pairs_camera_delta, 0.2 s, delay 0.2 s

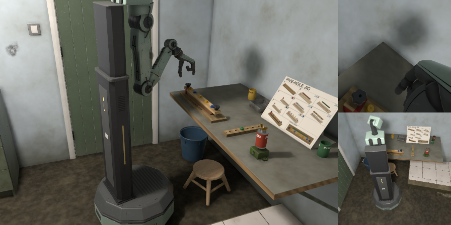R 128 -275 2106, 5 90 44, 93 -20 31, 51, tips 21 8 148, 20 105 150, 8 52 90, -13 49 79. Base. Camera 854, 2 -90 -43

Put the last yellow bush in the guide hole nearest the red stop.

position x=-5 y=-1 z=-5 rotation rx=+0.1 ry=-0.1 rz=+1.0 grip=+2 thumb thumb_x=-1 thumb_y=-1 thumb_z=+0 index index_x=+0 index_y=+0 index_z=+0 middle middle_x=+0 middle_y=+0 middle_z=-1 ring ring_x=+0 ring_y=+0 ring_z=-1 | base forward=+0 left=+0 turn_left=+0.0
